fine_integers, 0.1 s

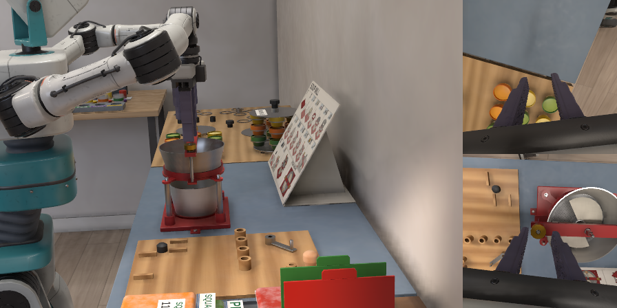R 405 -122 238, 0 1 -100, 32 95 1, 40. L 491 408 178, 1 0 -100, -98 -22 -1, 40. Base. Camera 150 -1562 571, 23 94 -26, 97 -25 -4
40478,-12190,23796,5112,30983,106,4019,49096,40843,17779,-24480,19648,-93,4020,0,0,0

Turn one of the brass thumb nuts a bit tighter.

40434,-12450,22394,4397,31120,-72,4019,49156,40818,17777,-24475,19646,-86,4020,-15,-8,-4
